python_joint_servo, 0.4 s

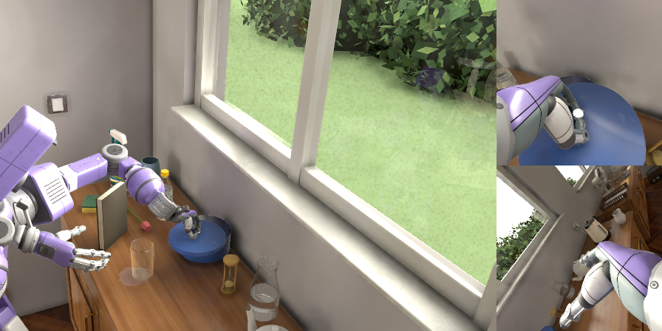R joints 99 42 -36 137 -122 85 -43, 452 -23 431, 30 91 -28, 91 -37 -21, 96, tips 15 -12 123, 21 106 124, 4 106 125, -13 107 122. L joints -41 101 54 108 46 -85 142, 487 512 142, 45 7 -89, 16 -99 0, 7, tips 17 -29 106, 18 -58 108, 6 -45 63, -10 -43 56. Torso joints 452. Camera 1173 -883 1222, -31 84 -45, 92 38 8
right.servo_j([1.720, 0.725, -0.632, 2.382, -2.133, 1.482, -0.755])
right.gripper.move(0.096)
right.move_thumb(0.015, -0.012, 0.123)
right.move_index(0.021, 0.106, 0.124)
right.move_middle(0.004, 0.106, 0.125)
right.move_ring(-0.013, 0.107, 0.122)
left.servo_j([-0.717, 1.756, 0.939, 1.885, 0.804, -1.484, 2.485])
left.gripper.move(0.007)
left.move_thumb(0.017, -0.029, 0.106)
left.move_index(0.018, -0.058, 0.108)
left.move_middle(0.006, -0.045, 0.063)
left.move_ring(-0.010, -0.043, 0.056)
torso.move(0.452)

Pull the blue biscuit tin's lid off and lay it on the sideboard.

right.servo_j([1.718, 0.726, -0.632, 2.383, -2.133, 1.480, -0.756])
left.servo_j([-0.799, 1.919, 0.993, 1.999, 0.833, -1.544, 2.623])
left.gripper.move(0.000)
left.move_thumb(0.017, -0.032, 0.104)
left.move_index(0.019, -0.051, 0.104)
left.move_middle(0.006, -0.045, 0.064)
left.move_ring(-0.010, -0.042, 0.056)
